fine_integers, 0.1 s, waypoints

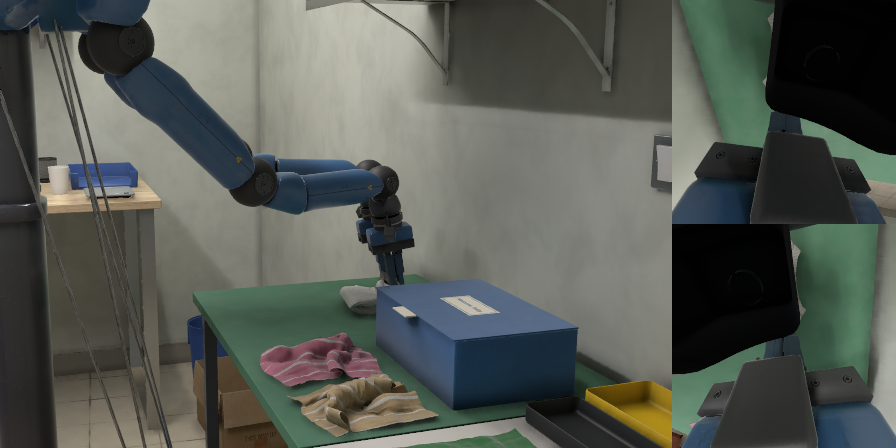R 671 -50 876, 18 2 -98, 97 -15 17, 7. L 688 58 876, 16 -8 -98, -97 15 -17, 3. Base. Camera -39 -1748 1334, 31 93 -18, 95 -32 0
67131,-5017,87626,23023,19759,2299,692,68820,5763,87580,-19812,23288,-2539,307,0,0,0

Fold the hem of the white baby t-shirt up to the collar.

67889,-5085,85671,23030,19768,2187,788,69533,5588,85734,-19851,23349,-2461,62,3,63,3
